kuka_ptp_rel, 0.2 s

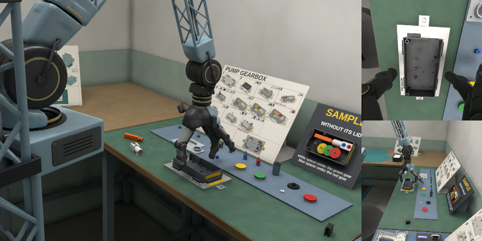R joints 14 36 -2 125 4 19 -3, 560 -147 61, 1 -1 -100, 96 -28 1, 101, tips 0 -64 176, 30 119 162, 0 60 178, -30 125 157. Torso joints 538. Camera -465 -759 579, 79 53 -32, 57 -82 5

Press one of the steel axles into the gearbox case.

PTP_REL {A1 -0.72, A2 -0.19, A3 0.04, A4 -0.56, A5 -0.30, A6 0.76, A7 0.02}
GRIP(98.6)
SET_middle({middle_x 0.0, middle_y -2.4, middle_z 0.0})
